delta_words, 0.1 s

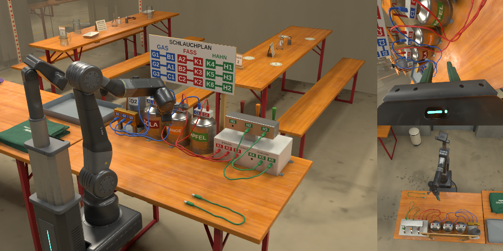R -108 814 1761, -1 73 68, 12 68 -73, 34. Base. Camera 1099, 0 43 90, 100 1 0

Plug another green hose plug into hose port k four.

R right 8 down 9 near 29 tipnear 3 ccw 12 tipright 9 B500500500
